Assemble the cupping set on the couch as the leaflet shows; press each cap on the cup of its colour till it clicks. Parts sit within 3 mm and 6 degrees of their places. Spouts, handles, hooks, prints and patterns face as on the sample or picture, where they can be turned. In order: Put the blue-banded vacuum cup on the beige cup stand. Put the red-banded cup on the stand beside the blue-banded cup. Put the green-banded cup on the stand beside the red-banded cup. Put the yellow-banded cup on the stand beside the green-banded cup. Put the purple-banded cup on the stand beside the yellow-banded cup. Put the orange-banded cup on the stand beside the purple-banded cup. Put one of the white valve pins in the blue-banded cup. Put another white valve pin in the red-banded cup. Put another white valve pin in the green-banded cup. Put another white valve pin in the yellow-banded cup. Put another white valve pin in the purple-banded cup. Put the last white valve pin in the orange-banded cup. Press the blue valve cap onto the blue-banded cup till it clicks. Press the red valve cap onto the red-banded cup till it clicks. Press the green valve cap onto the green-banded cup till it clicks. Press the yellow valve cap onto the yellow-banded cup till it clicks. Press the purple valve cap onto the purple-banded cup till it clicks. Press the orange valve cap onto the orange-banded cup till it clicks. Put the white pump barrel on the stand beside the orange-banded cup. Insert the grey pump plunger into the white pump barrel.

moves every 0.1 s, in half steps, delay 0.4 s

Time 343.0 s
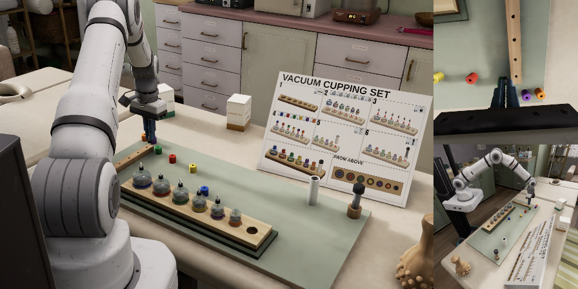C529 R448656546499600500417499555003e449541469

R570478400
R569478403
R569480403
R570480400
R570480400
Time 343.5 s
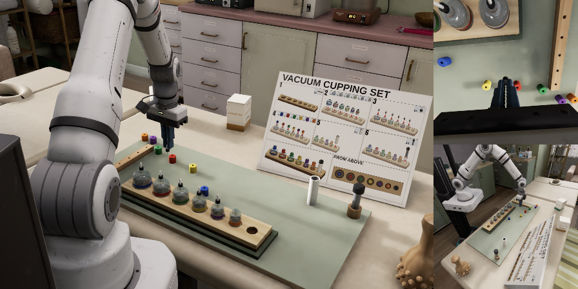C529 R466649520499600501417499555003e458523455

R571480402
R569480403
R571482402
R570484400
R570490400
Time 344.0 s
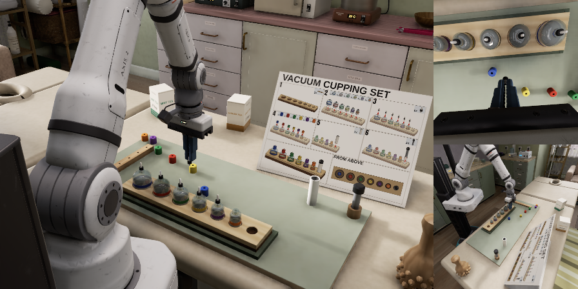C529 R484644494499600501417499555003e467512440

R569504403
R564518411
R547532435
R526540463
R512530485
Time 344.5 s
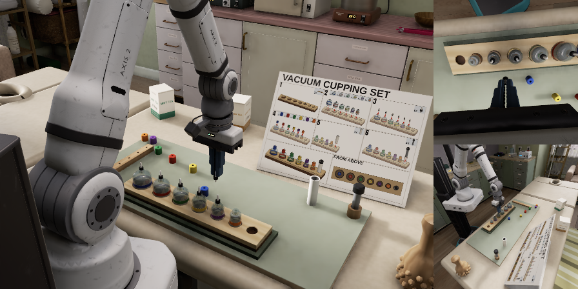C529 R502640469499600501417499555003e474505424

hold
hold
hold
hold
hold
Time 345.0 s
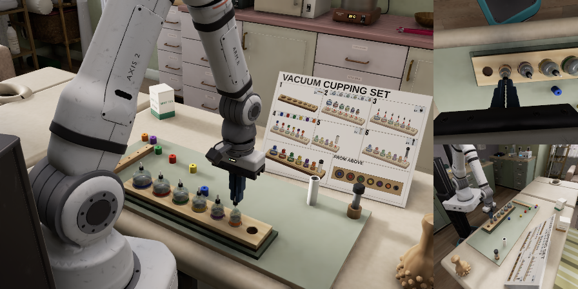C529 R512647455500600500417499555003e482507421

hold
R500504500
R500508500
R500510500
R500512500
R500512500
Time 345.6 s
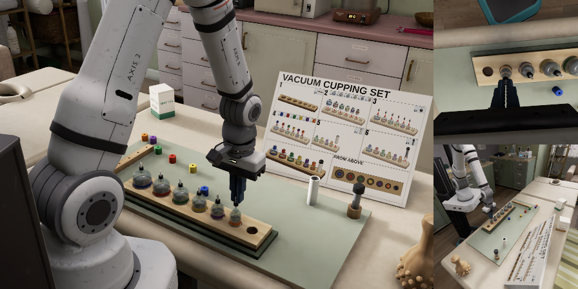C529 R512647455500600500417500555003e482507421

R500512500
R500508500
hold
hold
R500500500500500500516
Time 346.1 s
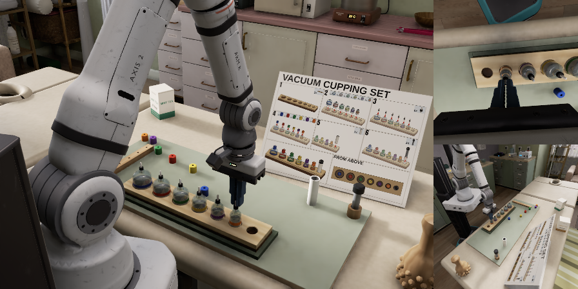C529 R512650455500600500417500555003e484508423

hold
hold
hold
hold
hold
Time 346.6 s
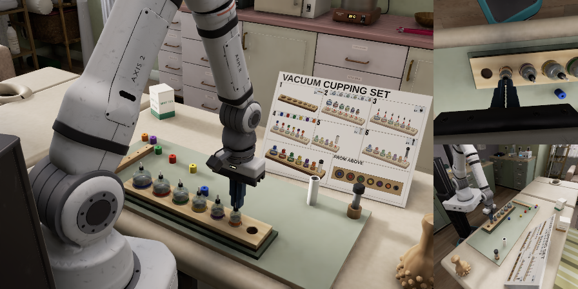C529 R512651455500600500417500555006e485509424

R500486500
R498472501500500500518
R493460511
R485462526
R473480552
R463500573
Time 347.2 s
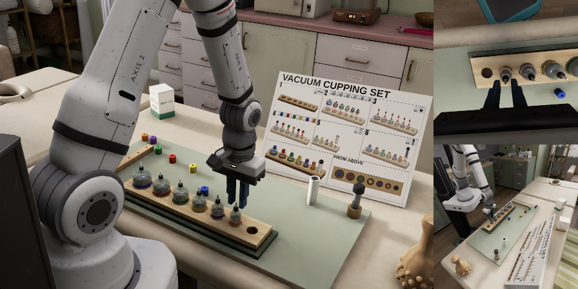C529 R512649455500600500417500555019e484508423

R456522584
R453532588
R452542586
R454546585
R458550580
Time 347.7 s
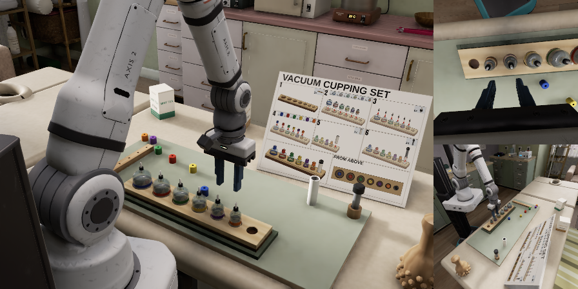C529 R506644467500600500417500555037e478506424

R462552571
R472550550
R485542528
R496524512
hold
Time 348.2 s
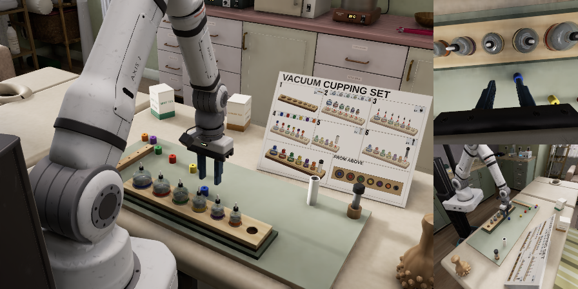C529 R495656488500600500417500555037e475516442

hold
hold
hold
R500508500
R500516500
R500524500
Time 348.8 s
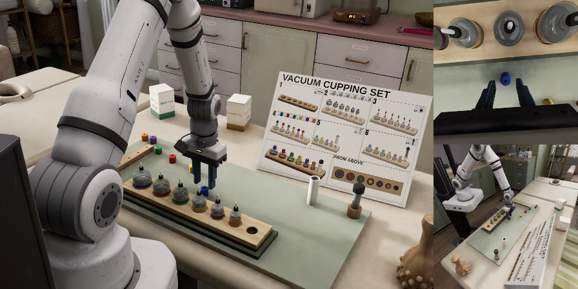C529 R492663493500600500417500555037e475523450

R500524500
R499520498
R500514500
hold
R500502500
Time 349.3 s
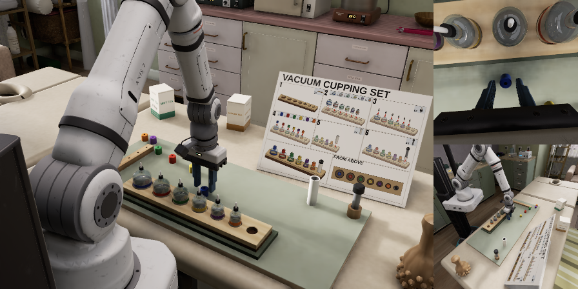C529 R492666493500600500417500555037e476525452

hold
R500500500500500500463
hold
hold
hold
hold
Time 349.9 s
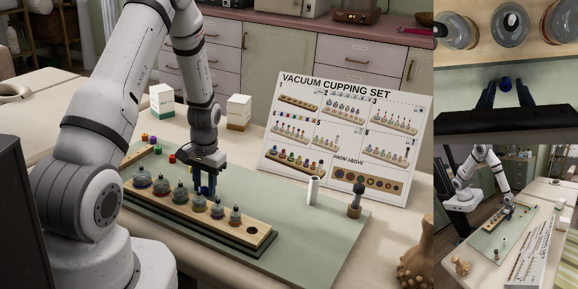C529 R492669493500600500417500555037e476527454

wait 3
R499494498
R497484499
R490462499
R481440500
R458428500
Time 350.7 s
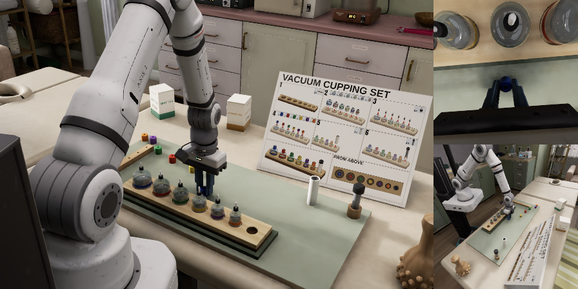C529 R492669493500600500417500555022e476527454

R434426501
R417434502
R409442502
R405450502
R401456503
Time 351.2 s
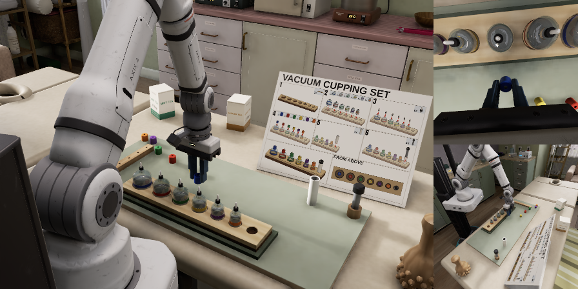C529 R486656493500600500417500555022e471520448

R403466504
R411478504
R433496502
R456510501
R481514500
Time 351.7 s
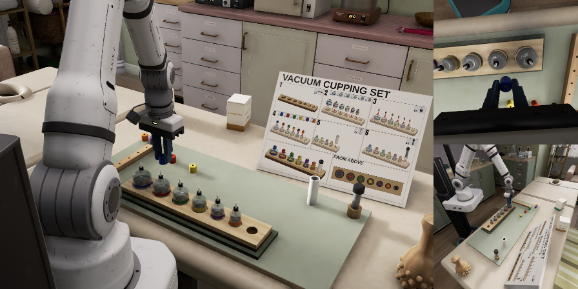C529 R462643494500600500417500555022e457510439

R494506501
hold
hold
hold
R500506500
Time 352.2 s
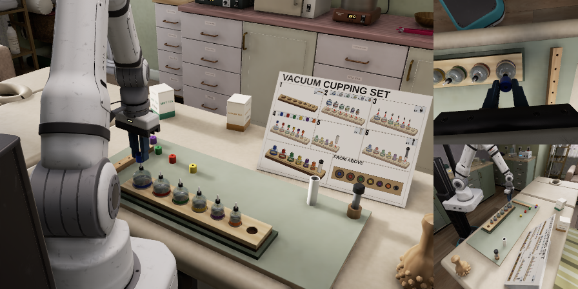C529 R450643495500600500417500555022e449509439

R500514500
R500522500
R502524499
R502526499
R500524500
R500522500
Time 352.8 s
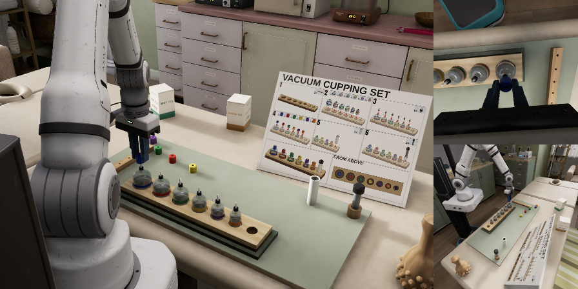C529 R449644495499600500417500555022e449510440

R500518500
R500514500
R499514498
hold
hold
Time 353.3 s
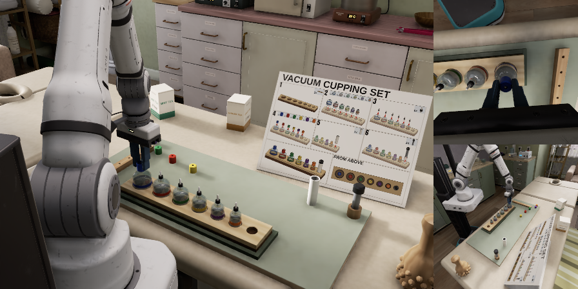C529 R450650495500600500417500555022e449513444

R500516500
R500520500
hold
hold
R499524498
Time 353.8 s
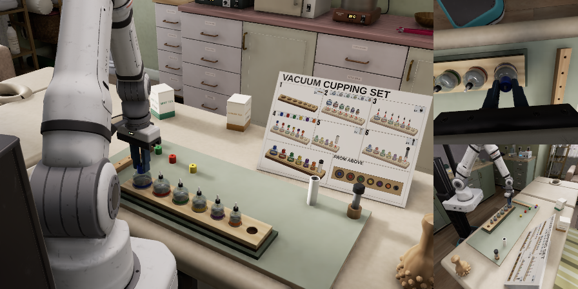C529 R450652495500600500417500555022e449514445

R499526498
R499528498
hold
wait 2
R500512500
R500502500500500500515
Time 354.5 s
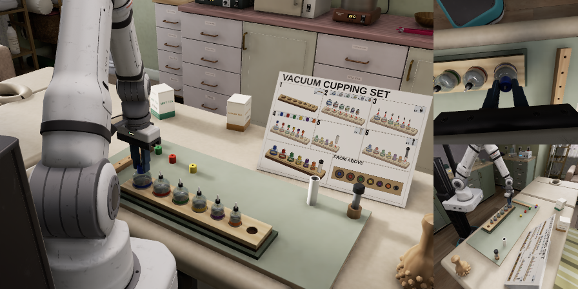C529 R450652495500600501417499555022e449514446

R500500500
hold
hold
hold
hold
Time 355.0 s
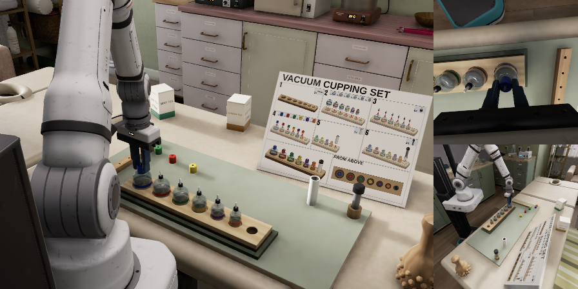C529 R450652495500600500417500555027e449514445

R500488500
R500476500
R500466500
R501466502
R507474515
R513484532
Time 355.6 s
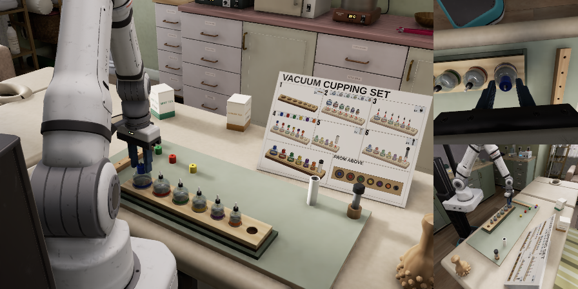C529 R450651495500600500417499555037e449514445

R521500557
R530516578
R534528589
R536532593
R534534592
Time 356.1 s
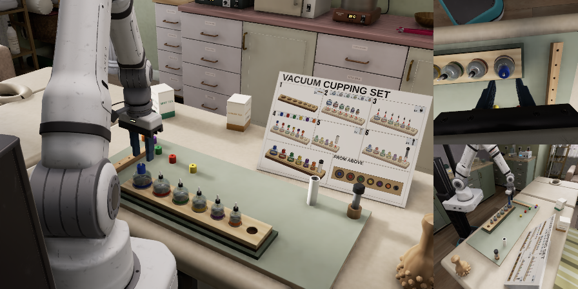C529 R451644498500600501417499555037e450511441

R535538591
R532544586
R529548576
R521546553
R513540532
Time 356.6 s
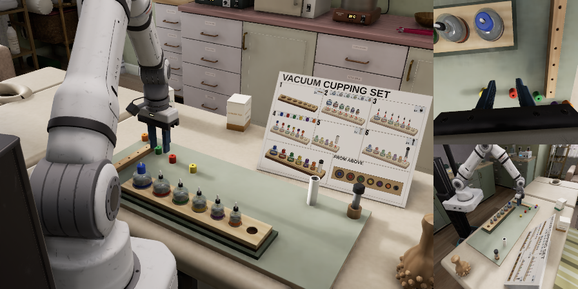C529 R460651521499600500417499555037e454524456

R506522513
R500508504
hold
hold
R499508498
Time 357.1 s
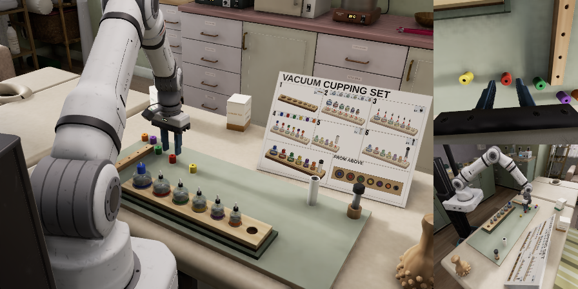C529 R465662536499600500417499555037e458539467

R499516498
R499524498
R500524500
R500520500
R500514500
R500508500
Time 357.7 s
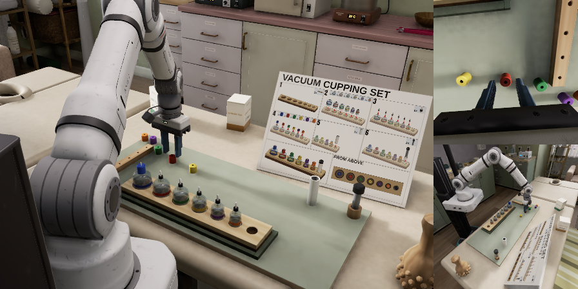C529 R465664536499600500417499555037e458541469

hold
hold
R500498500500500500463
hold
hold
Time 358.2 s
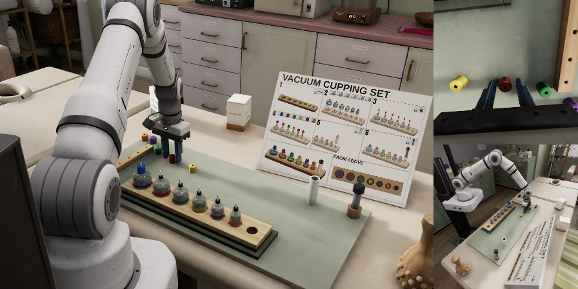C529 R465669536499600500417499555037e458544470

hold
hold
hold
hold
hold
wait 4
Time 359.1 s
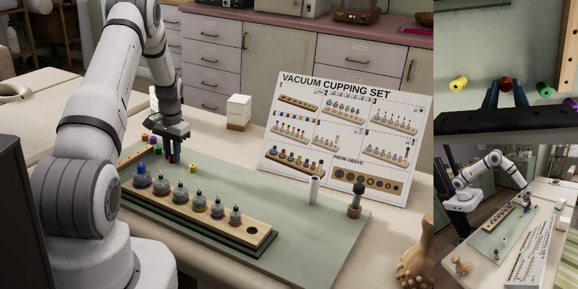C529 R465669536499600500417499555024e458544470

R500494500
R501484497
R499460484
R499440465
R499430437
R497432412
R496440399
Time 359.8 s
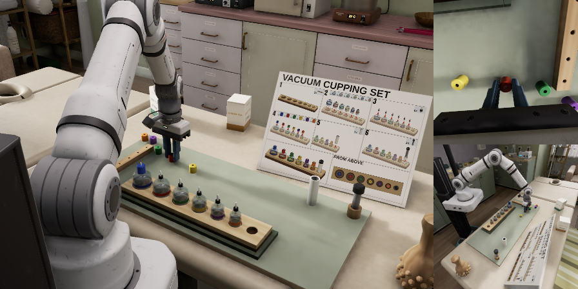C529 R465667536499600500417499555022e458543470

R497446393
R498452391
R497456389
R496464387
R496474394
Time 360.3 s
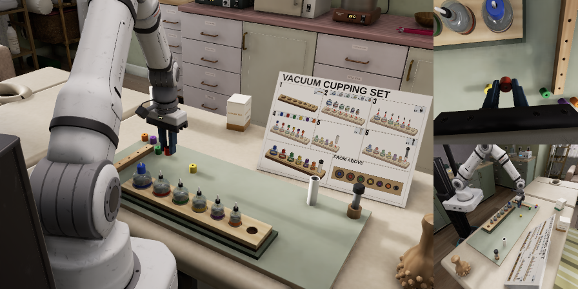C529 R465651517500600501417499555022e457525456

R497492419
R498508447
R499512475
hold
hold
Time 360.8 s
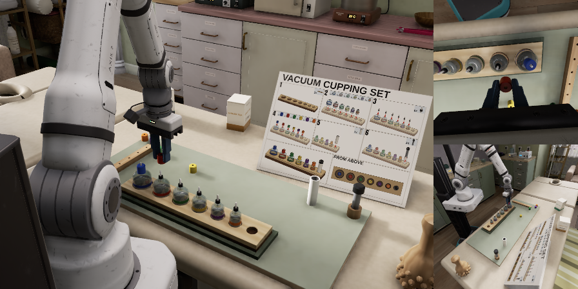C529 R464642492500600501417499555022e456508437

R501500502
hold
hold
R500506500
R500514500
